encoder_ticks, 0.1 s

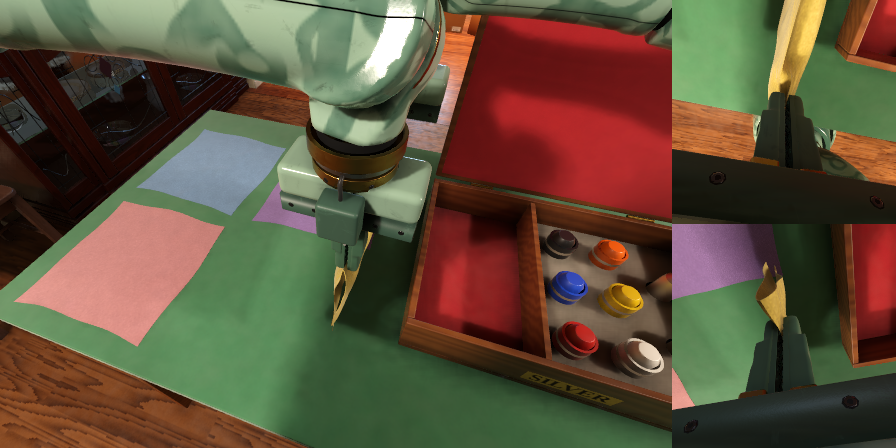R joints 122 25 -101 87 -107 107 -130, 548 -115 216, 1 0 -100, -41 -91 0, 2. L joints 126 6 -95 106 142 -99 103, 379 -40 218, 1 1 -100, -42 -91 -1, 2. Torso joints 236. Base. Head -6 49. Camera 189 -8 487, 66 -6 -75, -10 -100 0
3430,2336,898,3042,826,3264,572,2,3484,2118,967,3255,3661,927,3218,2,236,0,0,2048,1984,2602

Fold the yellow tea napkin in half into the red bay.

3431,2336,899,3043,826,3264,573,0,3485,2119,967,3256,3662,927,3219,0,236,7,-53,2048,1984,2602
